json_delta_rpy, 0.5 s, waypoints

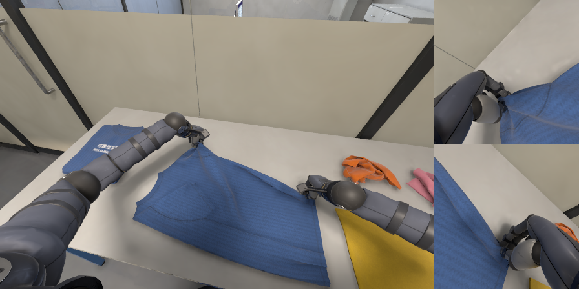R 528 -246 851, 0 0 -100, 100 1 0, 0, tips 15 45 121, 21 58 126, 4 56 125, -12 51 122, -28 53 109. L 646 213 898, -3 0 -100, -98 20 3, 0, tips 6 -55 117, 21 -53 124, 4 -68 130, -12 -47 120, -28 -53 109. Base. Head 12 45. Camera 135 18 1456, 69 15 -71, 21 -98 0

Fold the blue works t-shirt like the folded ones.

{"right": {"position": {"x": -2.9, "y": -0.6, "z": 1.7}, "rotation": {"roll": 0.1, "pitch": -0.2, "yaw": 0.0}, "thumb": {"thumb_x": 3.7, "thumb_y": 22.7, "thumb_z": -11.9}, "index": {"index_x": -1.3, "index_y": -18.9, "index_z": -7.9}, "middle": {"middle_x": 0.0, "middle_y": -7.4, "middle_z": -3.3}, "ring": {"ring_x": 0.0, "ring_y": 0.8, "ring_z": 0.0}, "little": {"little_x": 0.1, "little_y": 0.4, "little_z": 0.0}}, "left": {"position": {"x": 3.6, "y": -2.1, "z": 30.6}, "rotation": {"roll": 0.1, "pitch": -2.0, "yaw": 0.0}, "thumb": {"thumb_x": 11.2, "thumb_y": -13.4, "thumb_z": -7.2}, "index": {"index_x": -1.6, "index_y": 13.1, "index_z": -6.1}, "middle": {"middle_x": 0.8, "middle_y": 20.2, "middle_z": -9.7}, "ring": {"ring_x": 0.0, "ring_y": -0.6, "ring_z": 0.1}, "little": {"little_x": 0.1, "little_y": -0.4, "little_z": 0.0}}}
